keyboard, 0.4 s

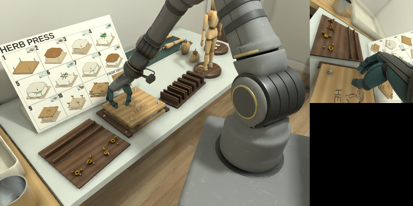R -125 511 657, 2 100 1, -98 2 -17, 23, tips 13 22 104, 18 57 105, 3 57 105. Base. Camera 586, -2 61 79, 100 2 0

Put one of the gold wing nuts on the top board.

> a9 f6 s37 i1 e24 l3 x1
